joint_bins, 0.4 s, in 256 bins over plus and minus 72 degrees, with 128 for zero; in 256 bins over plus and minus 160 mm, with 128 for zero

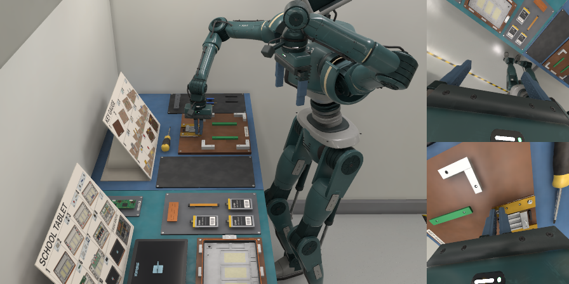R joints 79 57 -114 104 74 -60 -12, 400 -288 34, 0 -1 -100, 90 -43 0, 7. L joints 160 61 -126 93 -58 115 -151, 359 378 522, 0 0 -100, 0 -100 0, 110. Torso joints 473. Base. Camera 960 1428 1109, -29 -80 -53, -94 34 0

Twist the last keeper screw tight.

123 129 134 128 127 124 210 1 128 128 128 128 128 128 128 255 128 128 128 128
